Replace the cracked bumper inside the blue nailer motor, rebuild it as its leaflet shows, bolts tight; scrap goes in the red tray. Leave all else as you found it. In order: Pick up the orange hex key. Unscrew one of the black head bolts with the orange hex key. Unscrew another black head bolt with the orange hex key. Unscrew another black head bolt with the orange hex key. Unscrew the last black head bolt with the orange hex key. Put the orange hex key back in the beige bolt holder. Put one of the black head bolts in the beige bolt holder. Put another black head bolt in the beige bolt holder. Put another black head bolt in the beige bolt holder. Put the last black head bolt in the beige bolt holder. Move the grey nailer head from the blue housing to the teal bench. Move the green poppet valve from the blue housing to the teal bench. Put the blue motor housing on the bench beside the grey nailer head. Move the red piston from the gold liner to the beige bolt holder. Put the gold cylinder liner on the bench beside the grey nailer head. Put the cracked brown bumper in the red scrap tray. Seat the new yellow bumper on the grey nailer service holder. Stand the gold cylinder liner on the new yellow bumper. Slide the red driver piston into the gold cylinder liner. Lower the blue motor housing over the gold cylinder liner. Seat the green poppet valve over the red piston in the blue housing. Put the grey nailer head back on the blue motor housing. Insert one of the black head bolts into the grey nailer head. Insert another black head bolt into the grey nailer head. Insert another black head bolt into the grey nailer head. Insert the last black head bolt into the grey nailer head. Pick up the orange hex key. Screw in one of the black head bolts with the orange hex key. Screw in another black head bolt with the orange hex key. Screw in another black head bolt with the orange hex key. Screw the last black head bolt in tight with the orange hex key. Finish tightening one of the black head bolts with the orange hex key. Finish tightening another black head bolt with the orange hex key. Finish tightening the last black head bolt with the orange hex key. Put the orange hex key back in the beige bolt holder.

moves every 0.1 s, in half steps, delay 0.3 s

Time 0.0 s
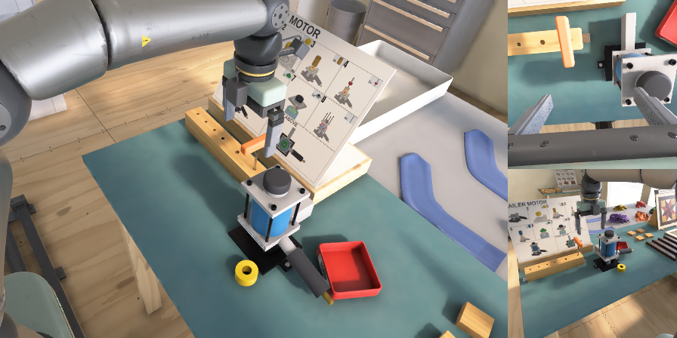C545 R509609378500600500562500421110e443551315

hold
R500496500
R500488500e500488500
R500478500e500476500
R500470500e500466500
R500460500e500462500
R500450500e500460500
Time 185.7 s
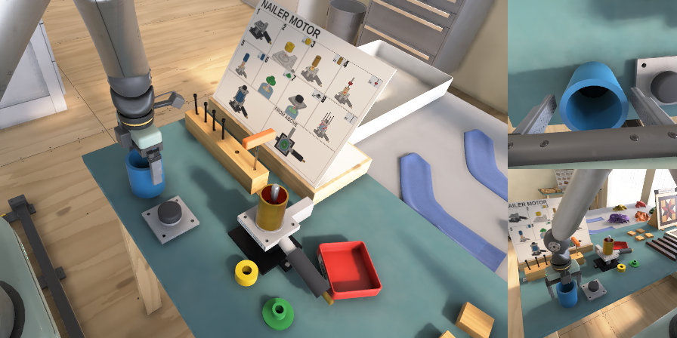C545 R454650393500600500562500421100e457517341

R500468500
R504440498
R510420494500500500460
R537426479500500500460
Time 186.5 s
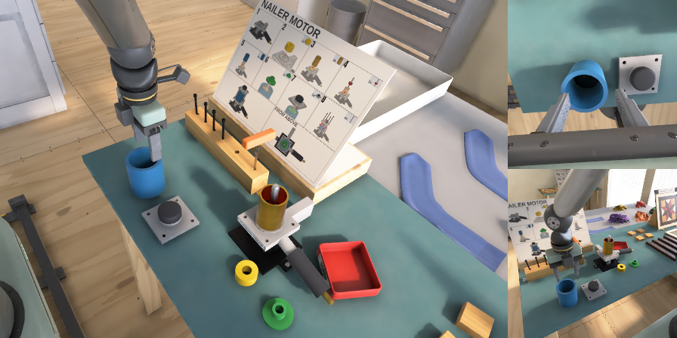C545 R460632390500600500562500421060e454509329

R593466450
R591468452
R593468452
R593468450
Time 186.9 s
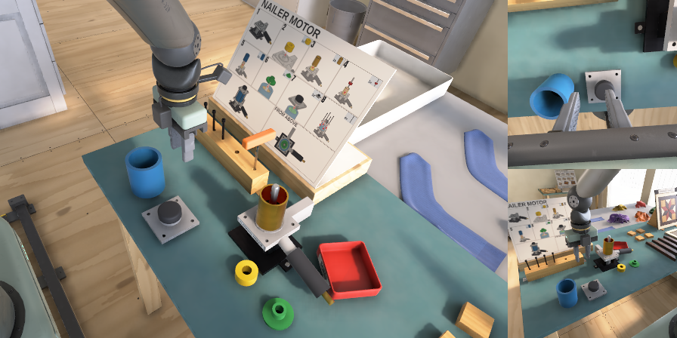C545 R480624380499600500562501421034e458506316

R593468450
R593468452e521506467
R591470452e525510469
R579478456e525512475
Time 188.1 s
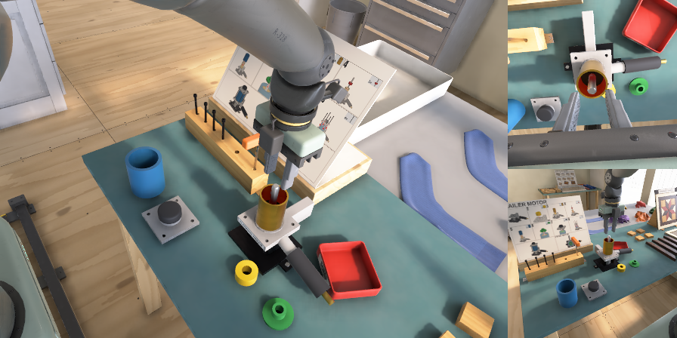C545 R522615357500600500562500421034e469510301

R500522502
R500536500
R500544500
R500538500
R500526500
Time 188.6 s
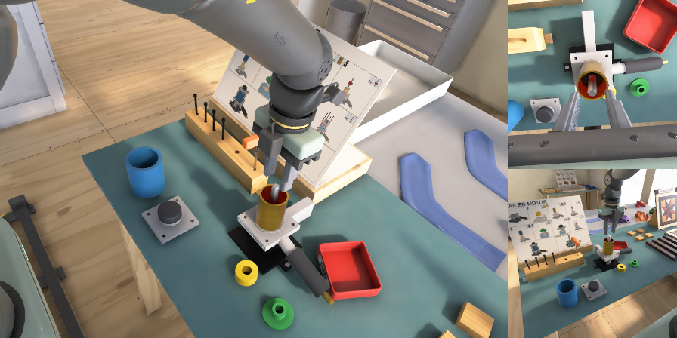C545 R522617357500600500562500421034e471510301

hold
R500502500
R500500500500500500466
hold
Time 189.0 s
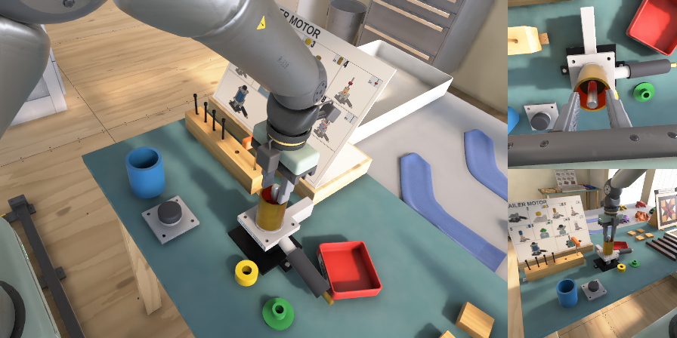C545 R522625357500600500562500421034e474513303

hold
hold
R500498500
R500486500
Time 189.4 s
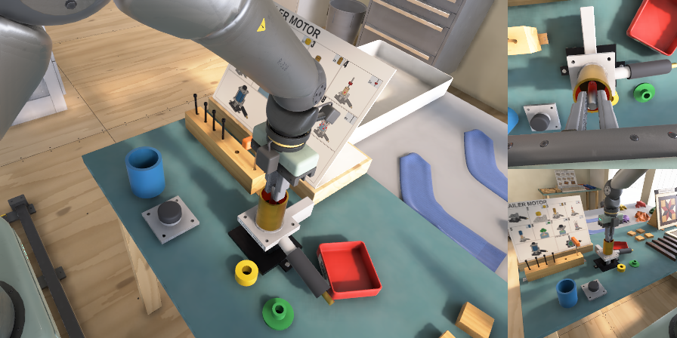C545 R522625357500600500562500421013e474513303

R500470500
R500442500
R500414500
R500400500
R500398502e462476487
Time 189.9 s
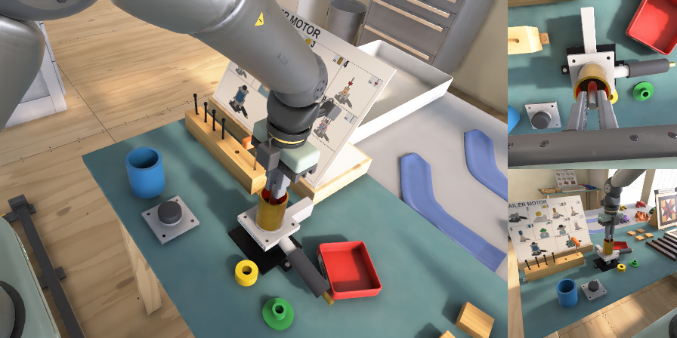C545 R522622357500600500562500421013e473512302

R498410512500498500500e470482493
R493426522500494500500e480488503
R483460552500488500500e498500518
R476492579500482500500e517514532
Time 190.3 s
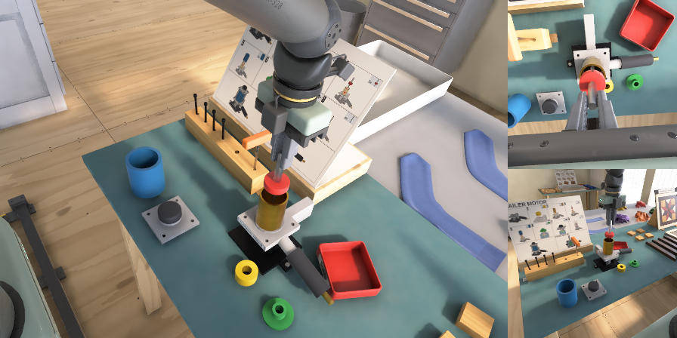C545 R522602358500600500562500421013e464506299

R472508597500478500500e527522541
R471510599500478500500e529524547
R471512601500478498500e529528551
R471514601500478500500
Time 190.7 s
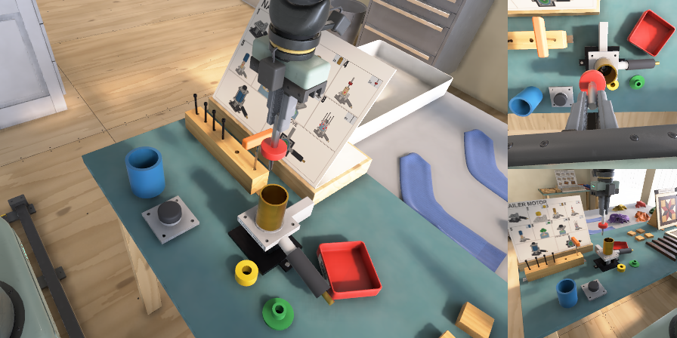C545 R519592368500600500568500427013e463506303

R470526595500476500500
R472542589502476500500
R478564575502476500500
R482578560500476500500
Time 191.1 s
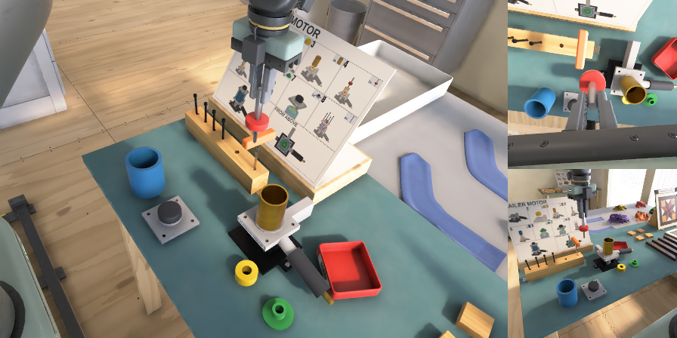C545 R512595390500600499580500440013e469512315

R485584546500480500500
R489580536502484500500
R495562520502490500500
R498538506
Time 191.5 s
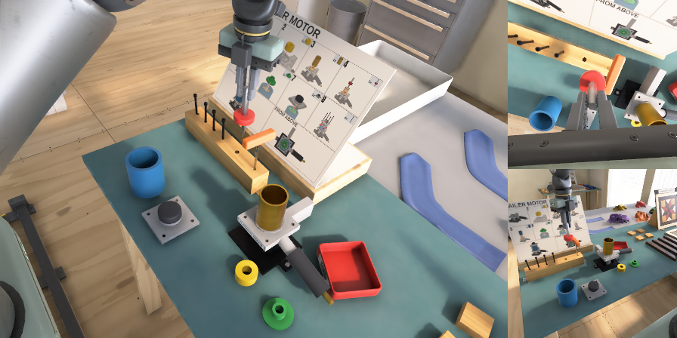C545 R507608407500600499589500455013e475522327

R500516500
hold
hold
hold
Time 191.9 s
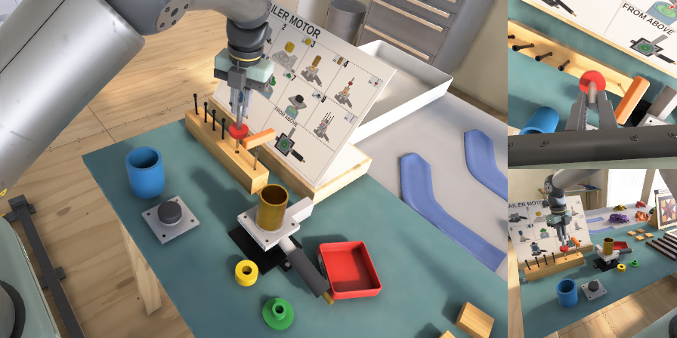C545 R505622412500600500593500463013e478529333

R500504500498500500500
R500512500
R500514500498500502500
R502512500
R502506500
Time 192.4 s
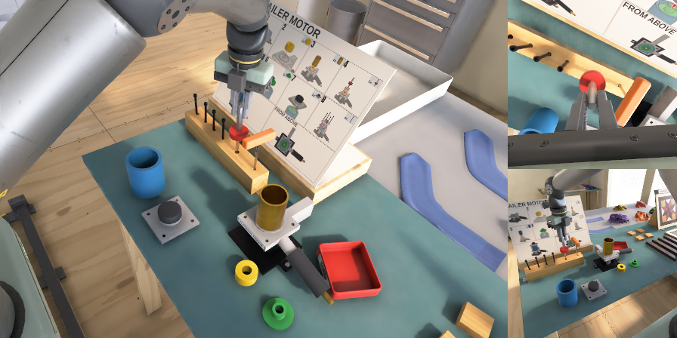C545 R505623412500600500593500463013e479529333

hold
hold
hold
R500512500e508508498
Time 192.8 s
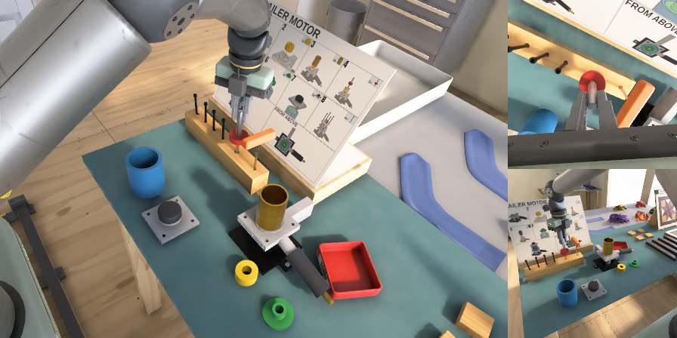C545 R506626412499600499593501463013e479531334

R500526500
R500536500
R498538500
R498532500
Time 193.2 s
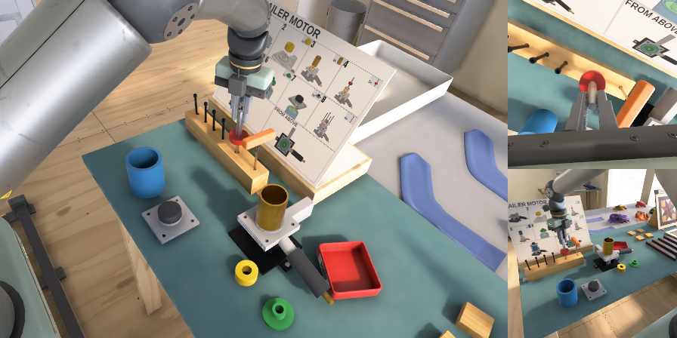C545 R505627412499600499593500463013e480531334

R500522500500500500521
hold
hold
R500500500
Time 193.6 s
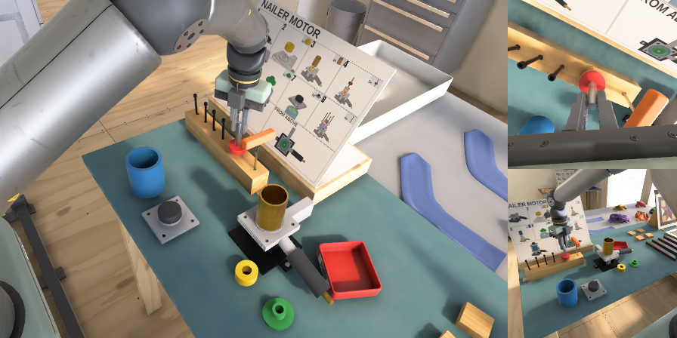C545 R505635412499600499593501463013e482535336

R500498500
R500488500
R500472500
R500448500
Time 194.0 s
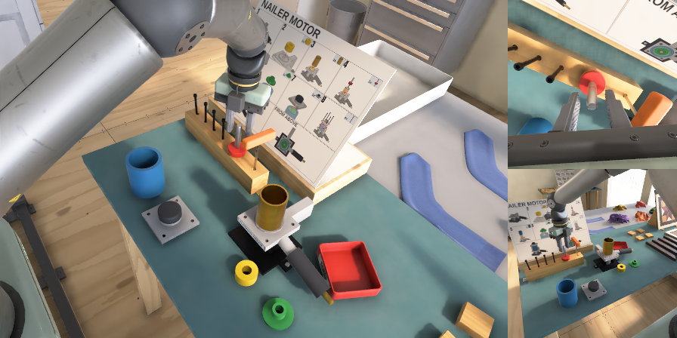C545 R505636412499600499593501463034e482535336

R502428496500500500540
R505430480500506500540
R511446460500512500533
R520468433500518500500e493462446
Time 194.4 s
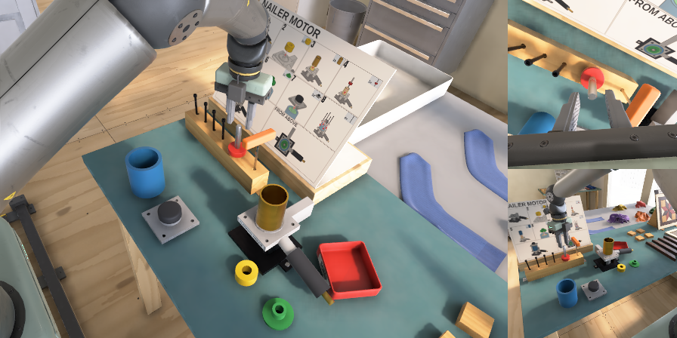C545 R505627412499600499593501463034e481532335

R526488413500524500500e494462436
R530496403500526500500e490464436
R528498403500526500500e486466440
R528498403500526500500e485468444
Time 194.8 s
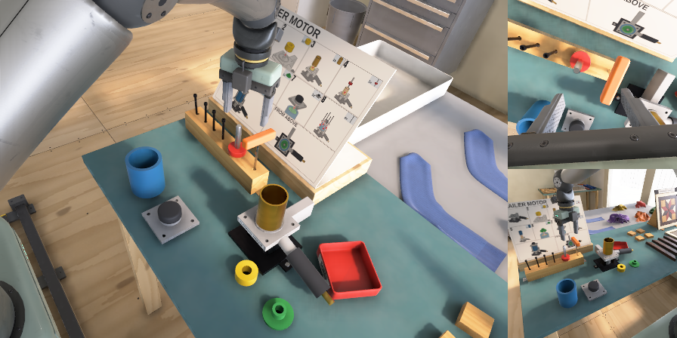C545 R509617401499600499588500453076e478524326

R530498403500526500500e485470446
R530498403500526500500e483474448
R528498405500526500500e483478452
R524506417498522498500e487486462
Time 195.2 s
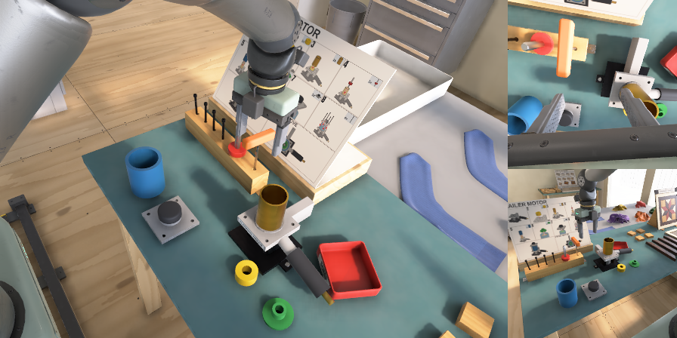C545 R515617380499600500577501436076e475516313

R520516435498518500500e495494474
R511524464500510500500
R506526484500504500500
R500516498
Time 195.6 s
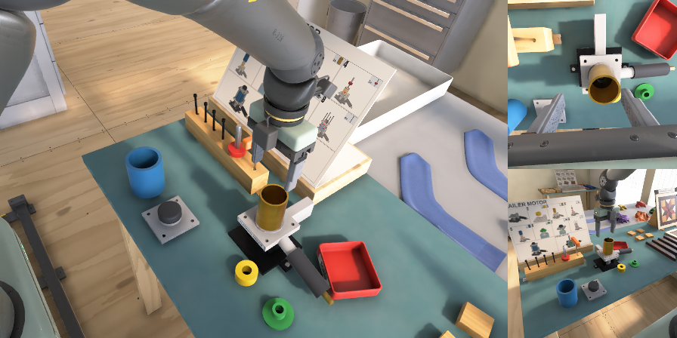C545 R521618361500600500564500423076e472511303

hold
R500500500
hold
R500502500
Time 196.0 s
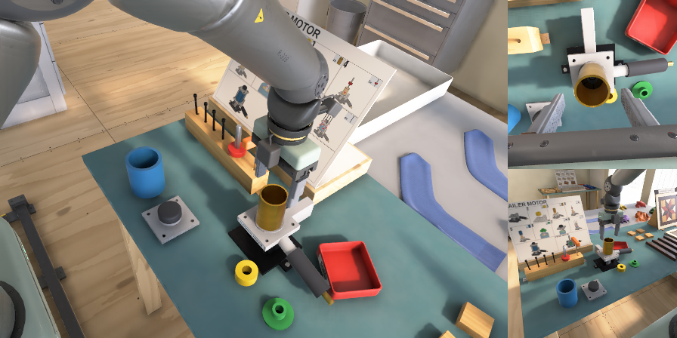C545 R522622357500600500562500421076e473512301

R500510500
R500524500
R500540500
R500548500
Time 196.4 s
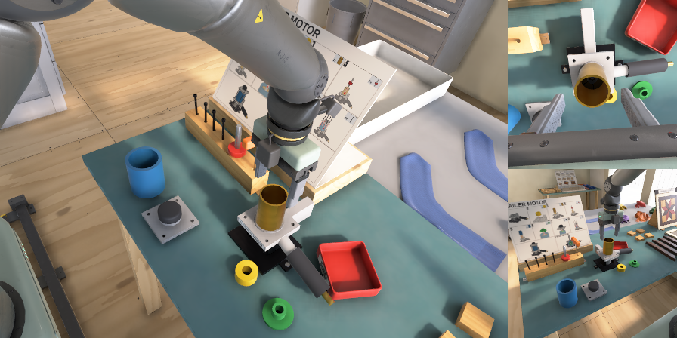C545 R522622357500600500562500421076e473512302

R500540500
R500526500
R500514500
hold
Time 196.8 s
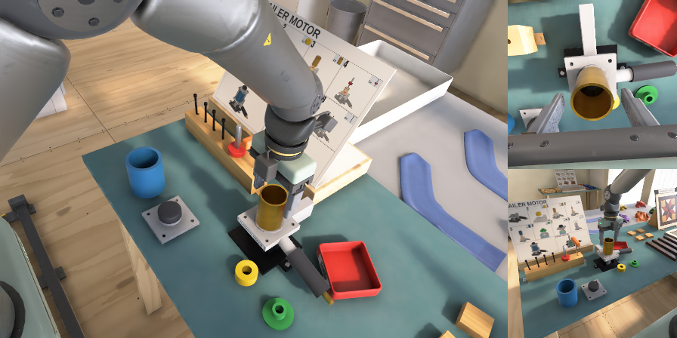C545 R522631357500600500562500421076e476515303

hold
R500498500500500500460
R500498500500500500460
R500500500500500500460
R500500500500500500460
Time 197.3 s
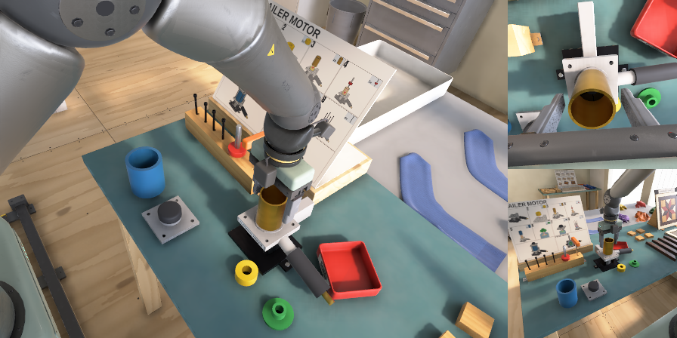C545 R522634357500600500562500421076e478517304

R500498500500500500490
R500488500500500500490
R500474500500500500490
R498452500
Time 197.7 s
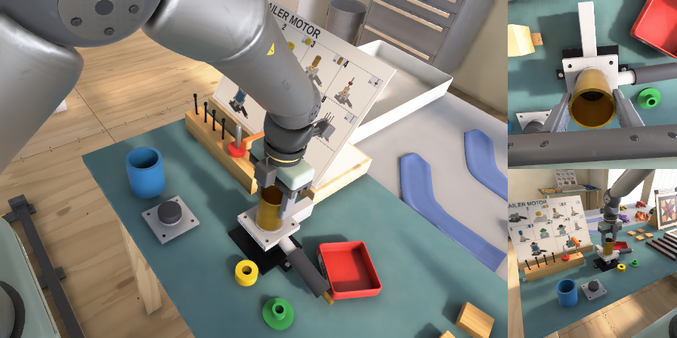C545 R522633357500600500562500421053e478517304

R492440498
R472456491
R452484483e466472483
R433510476
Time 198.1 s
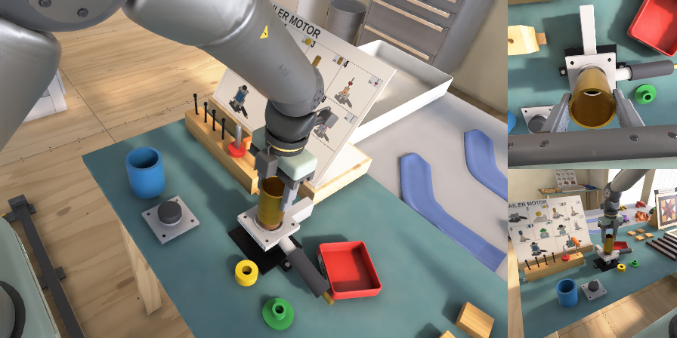C545 R522626357500600500562500421053e475514303

R419528470
R413534468
R413536468
R415540468
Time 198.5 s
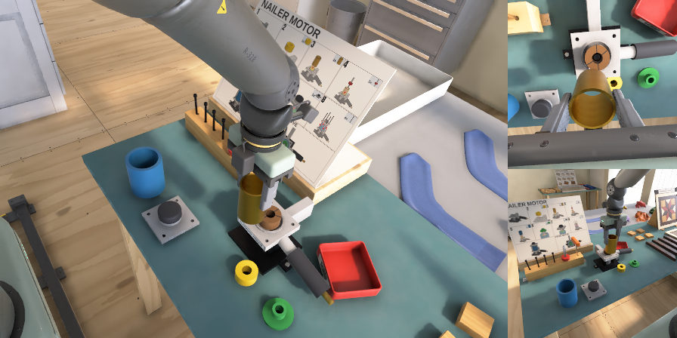C545 R510624353500600500562500421053e467508300

R421546472
R441558479
R468568489
R486556496
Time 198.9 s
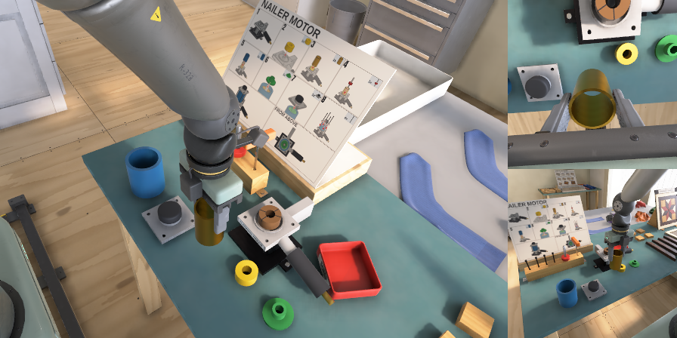C545 R492633346500600500562500421053e459503300

R496536498
R500516500
hold
hold
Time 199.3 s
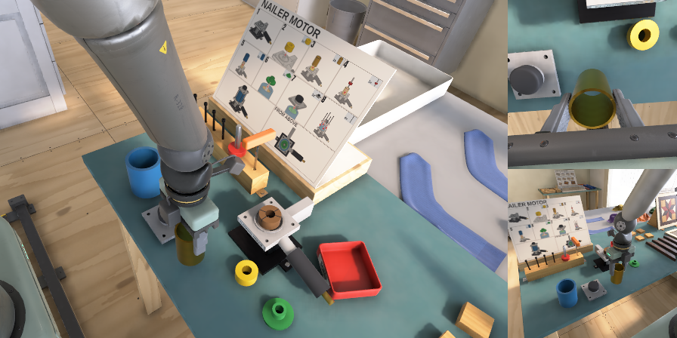C545 R485645344500600500562500421053e463506306

hold
R500506500
R500514500
R500518500
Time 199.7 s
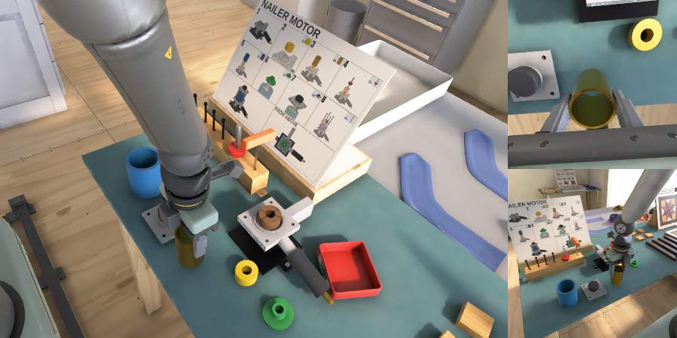C545 R485647343500600500562500421053e465508307

R500520500
R500516500
R500512500500500500523e512510502
R500508500e510508498
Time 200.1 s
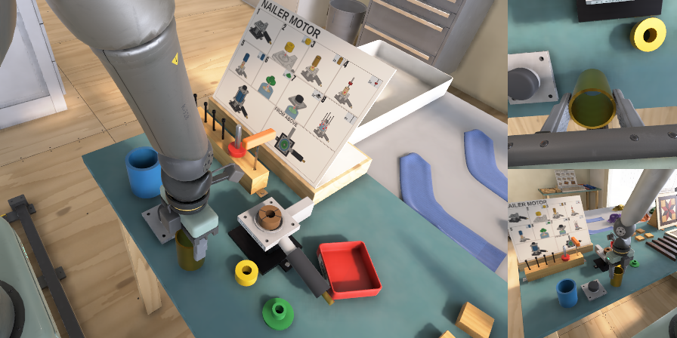C545 R485650343500600500562500421053e467509309

Re504502500
hold
R500496500
R500486500
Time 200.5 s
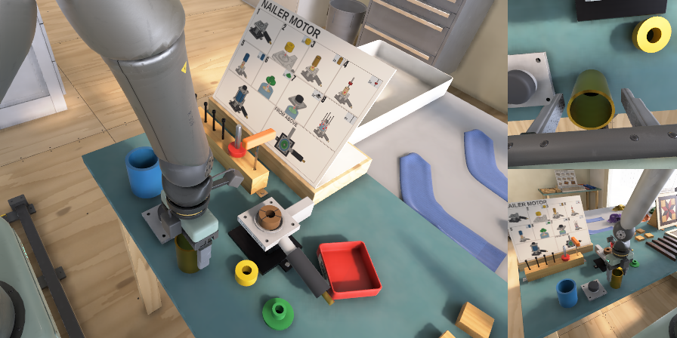C545 R485652344500600500562500421076e469511310

R500470500
R502444500
R508426502500500500490
R532432511
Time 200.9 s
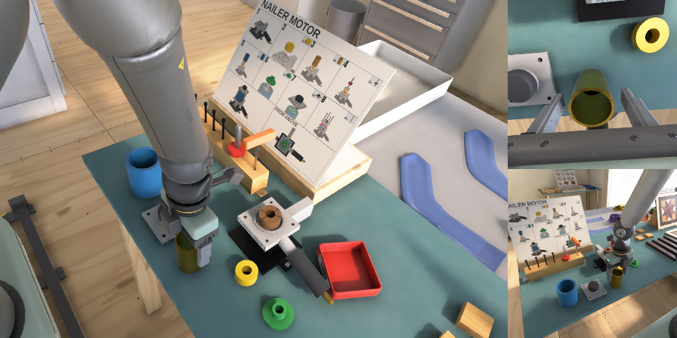C545 R485650344500600500562500421076e468510310

R561450522
R583466530
R593476534
R599480533
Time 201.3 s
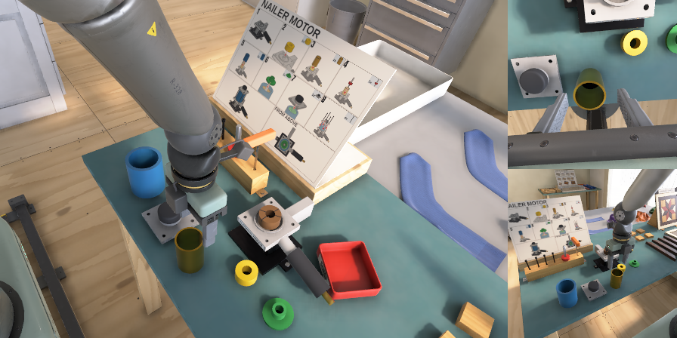C545 R490636345500600500562500421066e460504302

R595482534
R581488530
R567500524e542534505
R540516513
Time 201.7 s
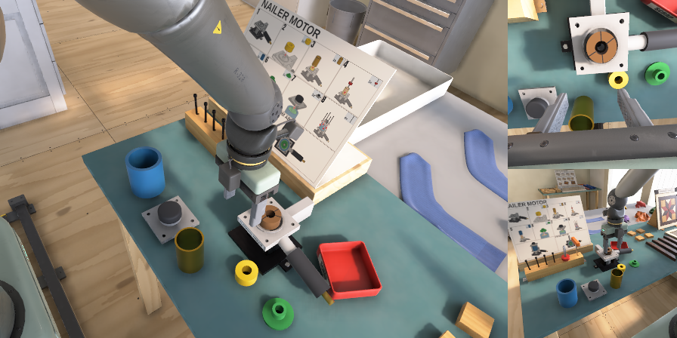C545 R510630353499600500562500421066e468509301

R516524504
R502516502
hold
R500502500
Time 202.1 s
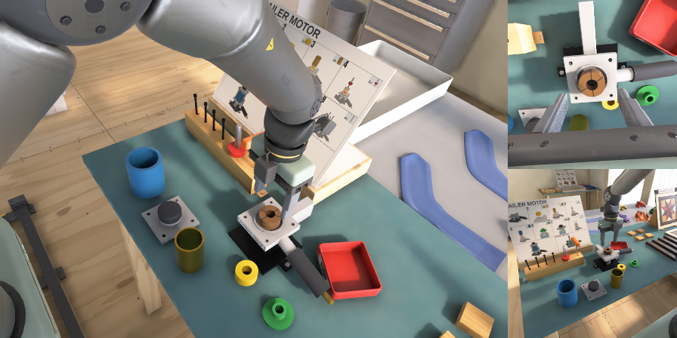C545 R522632357499600500562500421066e477516303

hold
R500502500
R500510500
R500522500
R500538500
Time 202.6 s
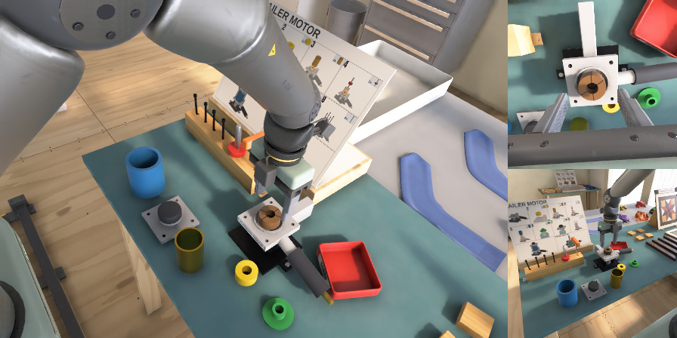C545 R522633357500600500562500421066e478517303

R500548500
R500540500
R500526500
R500512500
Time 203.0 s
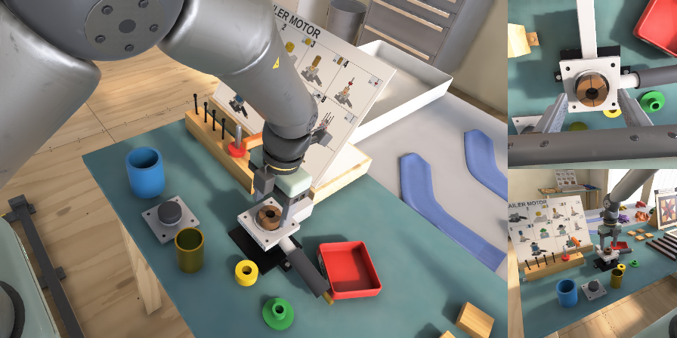C545 R522639357500600500562500421066e480519305

hold
hold
R500500500500500500460
R500500500500500500460
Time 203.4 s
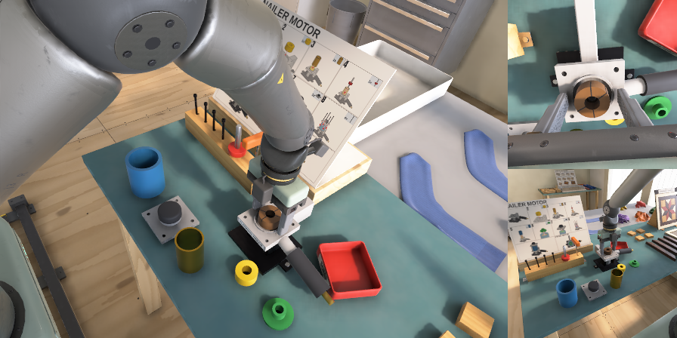C545 R522644357500600500562500421066e483522307

R500500500500500500460
R500500500500500500490
R500498500500500500490
R500486500500500500490
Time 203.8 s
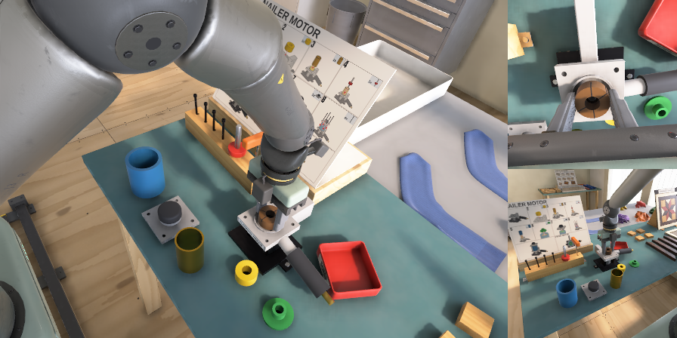C545 R522644357500600500562500421043e483522307

R502472500
R512460496
R528456489
R551478479
R575506468
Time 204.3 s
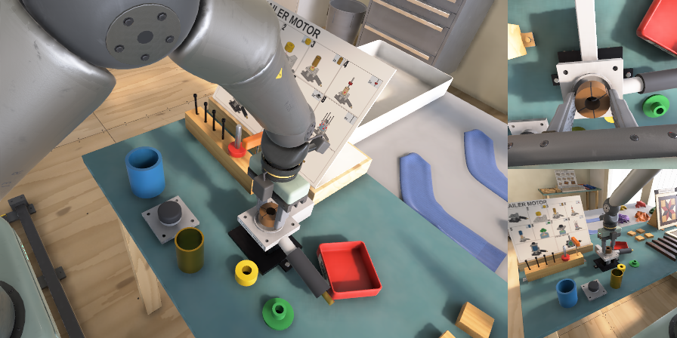C545 R523641357500600500562500421043e482520306

R589522462e545544477
R593526460e547550475
R593528460
R591530462
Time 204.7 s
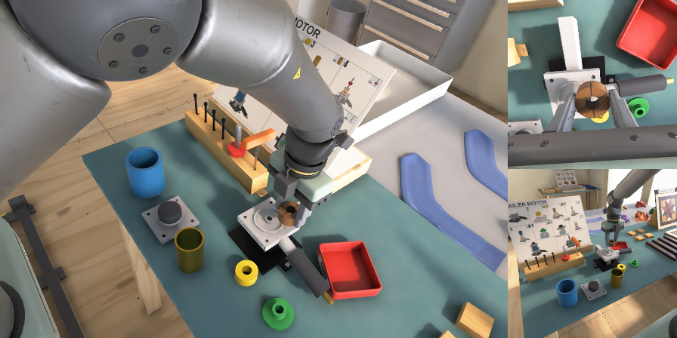C545 R533637353500600500562500421043e484522302

R579534468
R565540472
R540538483
R516532494
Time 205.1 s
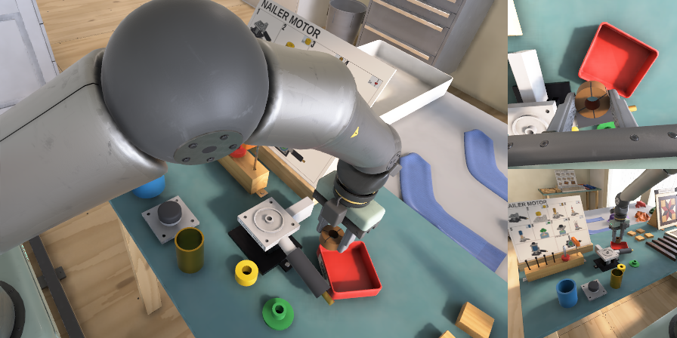C545 R554643345499600500562500421043e495534298

R502516500
R500506500
hold
hold
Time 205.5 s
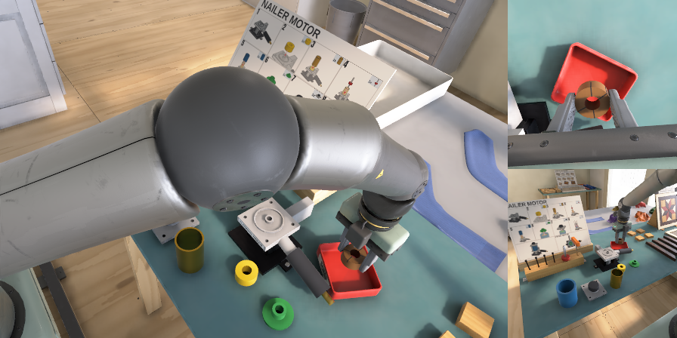C545 R563651341500600500562500421043e500543298

R498512502
R496524504
R496538502
R498544500
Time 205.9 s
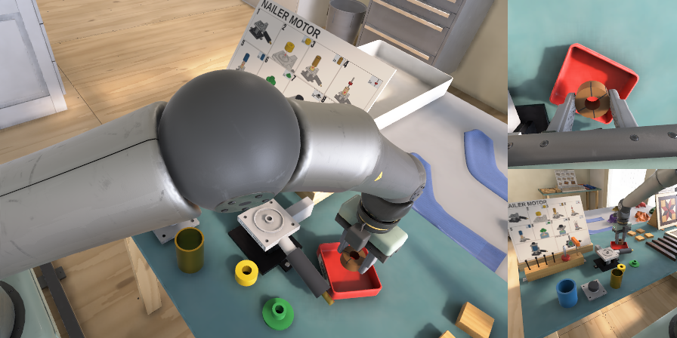C545 R563652341500600500562500421043e501544298

R498536500
R500522502500500500512
hold
hold
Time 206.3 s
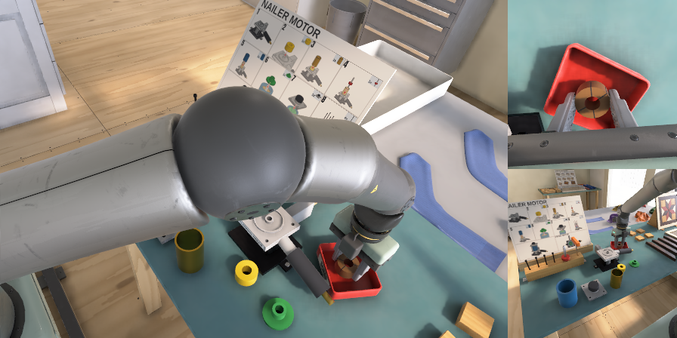C545 R563660341500600500562500421043e502548299

hold
hold
R500486500
R500468500
R496440500e486468484
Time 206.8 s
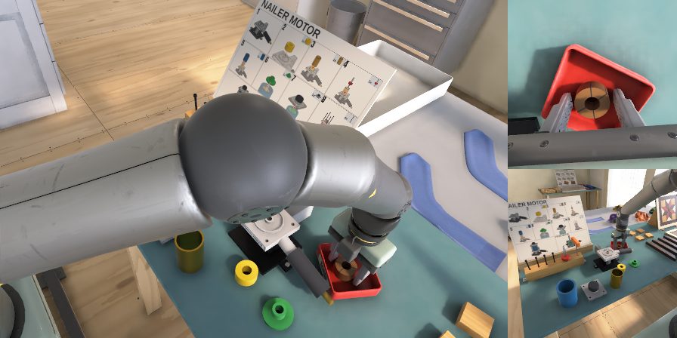C545 R563662341500600500562500421055e503549300

R488422498500500500511e475450481
R458428495
R426448496
R406468492
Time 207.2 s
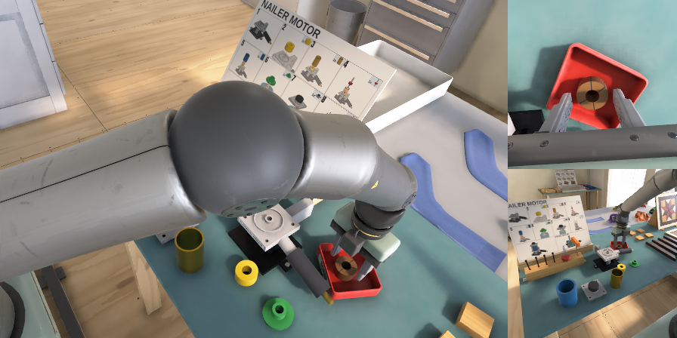C545 R562655341500600500562500421055e501545298

R396480491
R392490491
R390496493
R392502493
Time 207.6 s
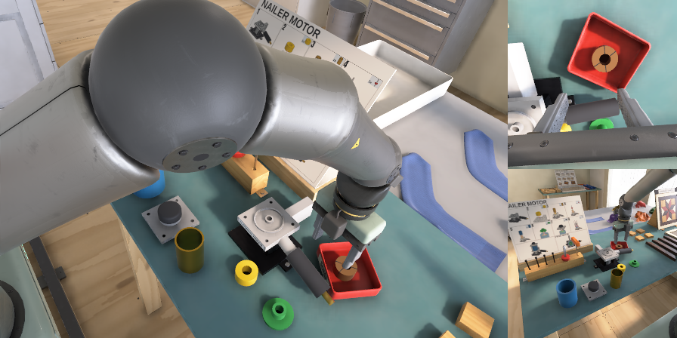C545 R548643340500600500562500421066e491529295

R400506493e456464499
R424526494e480486505
R454544495
R480548501
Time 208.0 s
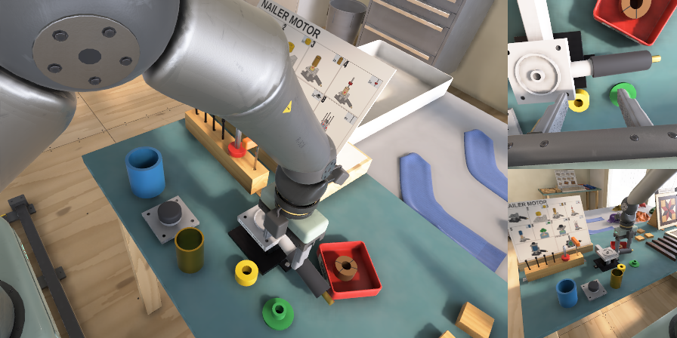C545 R524642338500600500562500421066e479517295

R492538500
R500520498
hold
R500500500
